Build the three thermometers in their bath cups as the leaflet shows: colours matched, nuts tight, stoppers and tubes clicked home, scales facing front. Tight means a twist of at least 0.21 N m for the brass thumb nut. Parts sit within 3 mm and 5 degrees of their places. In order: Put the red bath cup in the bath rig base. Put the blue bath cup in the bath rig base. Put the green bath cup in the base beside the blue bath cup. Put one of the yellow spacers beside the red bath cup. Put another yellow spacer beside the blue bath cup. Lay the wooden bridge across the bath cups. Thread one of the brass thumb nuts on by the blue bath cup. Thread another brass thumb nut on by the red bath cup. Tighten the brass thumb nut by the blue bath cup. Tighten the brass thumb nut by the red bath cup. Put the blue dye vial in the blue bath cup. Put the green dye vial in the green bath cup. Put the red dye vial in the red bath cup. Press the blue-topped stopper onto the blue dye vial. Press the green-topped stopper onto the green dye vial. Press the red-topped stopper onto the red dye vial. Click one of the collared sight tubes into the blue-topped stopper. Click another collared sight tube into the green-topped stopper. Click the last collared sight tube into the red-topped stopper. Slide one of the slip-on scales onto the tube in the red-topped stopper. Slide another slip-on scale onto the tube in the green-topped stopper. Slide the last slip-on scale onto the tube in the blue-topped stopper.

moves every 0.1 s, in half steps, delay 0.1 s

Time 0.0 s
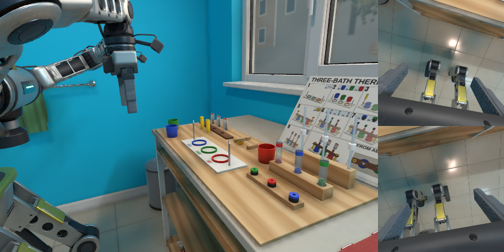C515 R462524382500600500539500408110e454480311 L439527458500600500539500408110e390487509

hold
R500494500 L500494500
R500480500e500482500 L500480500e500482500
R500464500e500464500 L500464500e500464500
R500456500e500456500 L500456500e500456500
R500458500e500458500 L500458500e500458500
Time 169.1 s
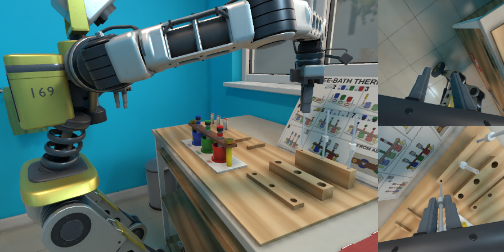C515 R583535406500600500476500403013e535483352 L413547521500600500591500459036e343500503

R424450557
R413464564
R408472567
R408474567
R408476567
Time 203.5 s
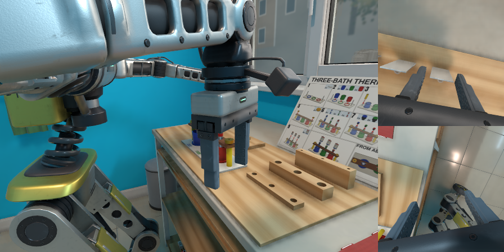C515 R514542327500600500437500423080e464495275 L542571513516598507537500407052e464500517

hold
hold
L500500500500500500478
hold
hold
hold
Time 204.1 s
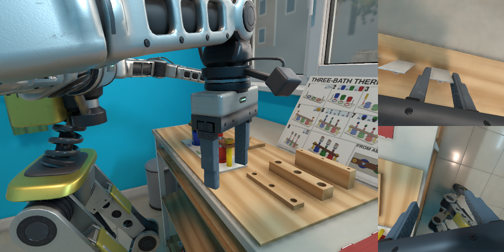C515 R514542327500600500437500423080e464495275 L542571513516598507537500407035e464501517

hold
L500500500500500500493
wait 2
L500484500
L500466500
L500442500
L499426494
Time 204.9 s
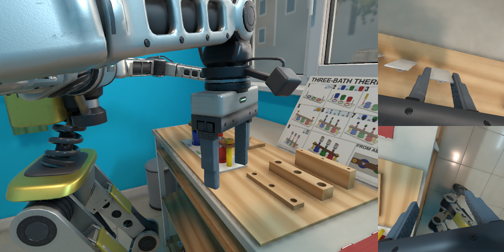C515 R514542327500600500437500423080e464495275 L542566513516598507537500407035e463499517

L492416465
L487416431
L482424408
L480436396498500500500
L479444392e517468484
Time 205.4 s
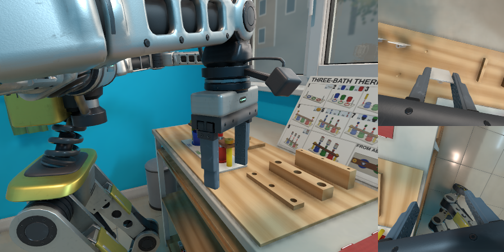C515 R514542327500600500437500423080e464495275 L539545497517598507537500407035e462491518

L478446390e524462477
L478448390
L478448388
L478448390
L478448390
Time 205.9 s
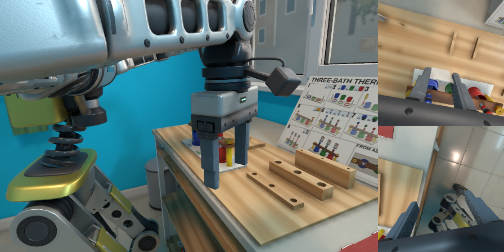C515 R514542327500600500437500423080e464495275 L533530467516598506537500407035e468482511

L478448388
L480448388
L480450390
L479454392e531460426
L481466404
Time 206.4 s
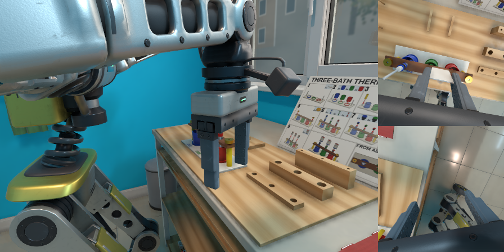C515 R514542327500600500437500423080e464495275 L528516436516598506537500407035e479473495

L485478421
L489494447
L493506469
L497506486
hold
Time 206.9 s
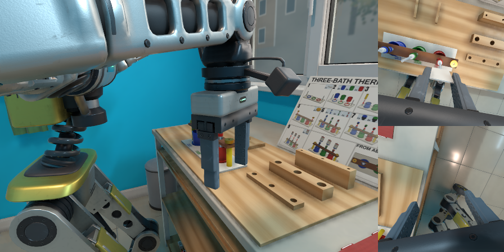C515 R514542327500600500437500423080e464496275 L525513420516598506537500407035e484468482

L500500500
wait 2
L502506500
L502514500
L500526498502502500500
L500534500
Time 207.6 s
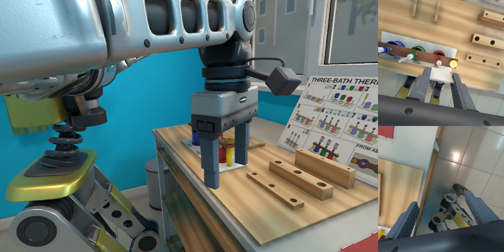C515 R514542327500600500437500423080e464496275 L525515420516598506536500407035e485468481

L500528500500500500500
L500516500
L500506500
L500502500
hold
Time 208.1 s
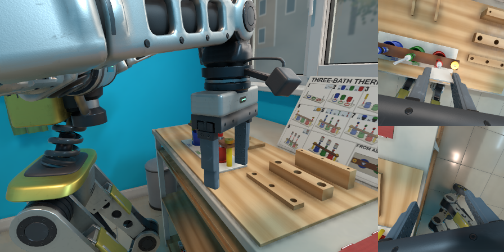C515 R514542327500600500437500423080e464496275 L525520420516598506536500407035e486471482

hold
L500512500
L500526500
L500542500
L500554500
L500556500
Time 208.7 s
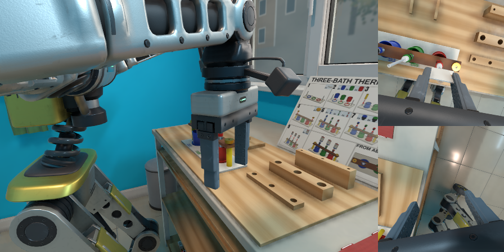C515 R514542327500600500437500423080e464496275 L525527420516598506536500407035e486473482

L500548500
L500532500
L500516500
L500506500
hold
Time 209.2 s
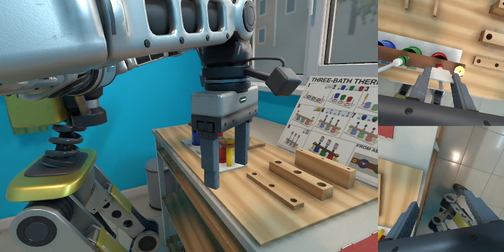C515 R514542327500600500437500423080e464496275 L525536420516598506536500407035e488479483

hold
hold
L500500500500500500513
hold
hold
hold
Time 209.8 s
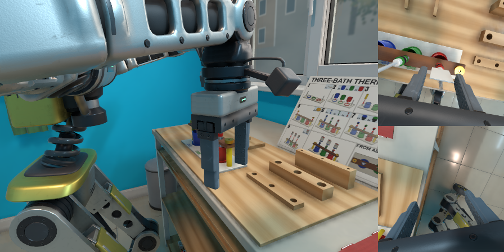C515 R514542327500600500437500423080e464496275 L525537420516598506536500407048e488479483

L500494500
L500482500
L500466500
L500448500e493468495
L501436514
L504434538
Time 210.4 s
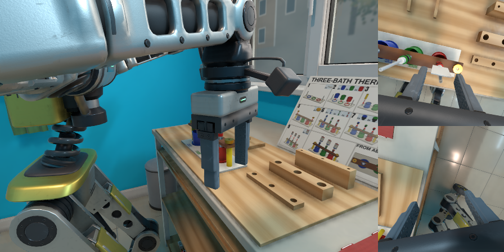C515 R514542327500600500437500423080e464495275 L525529420516598506536500407048e487475483

L508454568500500502504
L510486594
L511516608
L512534612
L511542608
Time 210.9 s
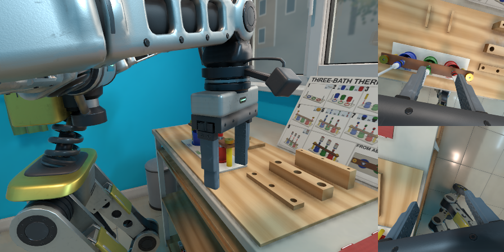C515 R514542327500600500437500423080e464495275 L527521440516599506536500407052e479474497

L512542606
L512544606
L513544608e451524549
L511544608
L510542606
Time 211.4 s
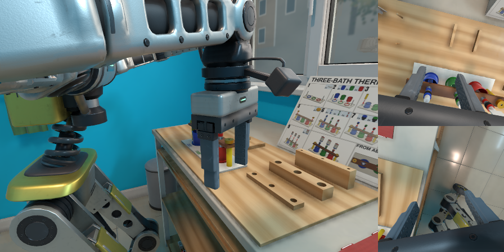C515 R514542327500600500437500423080e464495275 L530533469516599506536500407052e467482513

L512544606500502500500
L513544608
L510544606
L510544606
L512546606
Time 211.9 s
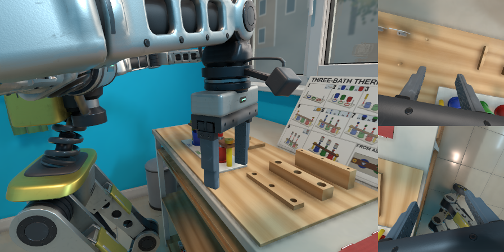C515 R514542327500600500437500423080e464495275 L533545499516599506535500406052e457490521

L512548604
L510548594
L508544576
L507538552e505512495
L504530530e505506497
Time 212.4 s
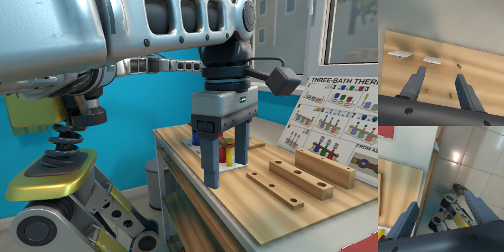C515 R514542327500600500437500423080e464495275 L535558525516599506535500406052e455496522

L503518514
L501508504
hold
hold
hold
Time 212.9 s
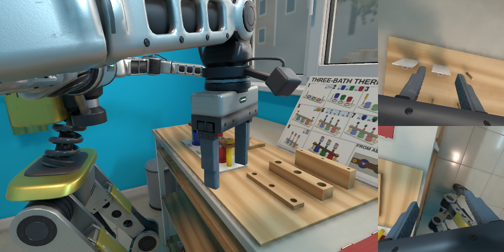C515 R514542327500600500437500423080e464495275 L536563529516599506535500406052e456497522

L500512500500498500500
L500524498
L500534498
L502536500
L500528500
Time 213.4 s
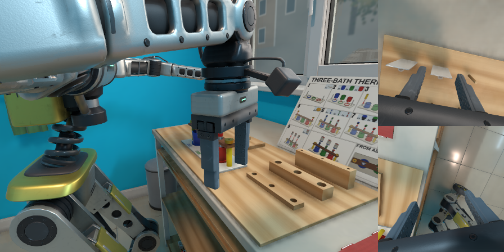C515 R514542327500600500437500423080e464495275 L536568529516599506536500407052e456499521

L500516500
hold
hold
L500500500500500498478
hold
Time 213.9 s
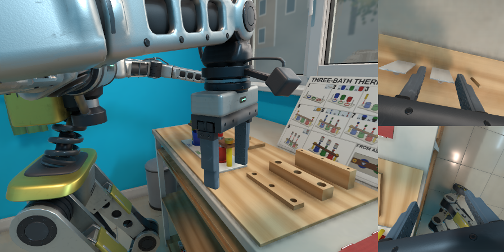C515 R514542327500600500437500423080e464495275 L536571529516599506536500407052e457501521

L500500500
hold
hold
L500500500500500500493
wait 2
L500484500
L500466500
L500442500
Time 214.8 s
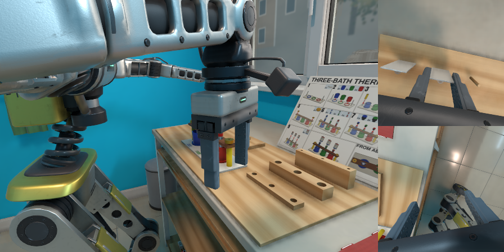C515 R514542327500600500437500423080e464495275 L536569529517598506536500407035e456500521

L499426494
L493416467
L486416435
L482426414
L477436403e498466498
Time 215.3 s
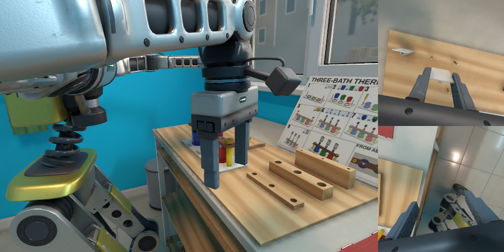C515 R514542327500600500437500423080e464495275 L534548520517598506536500407035e453493523

L476444397
L475446395
L477448392
L477448392
L477448392
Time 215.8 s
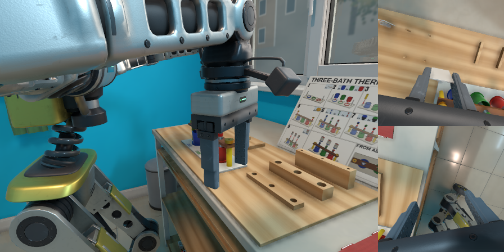C515 R514542327500600500437500423080e464496275 L528533491517598507536500407035e454486522

L475448393
L475448395
L475450395e539458461
L477450394
L478454396
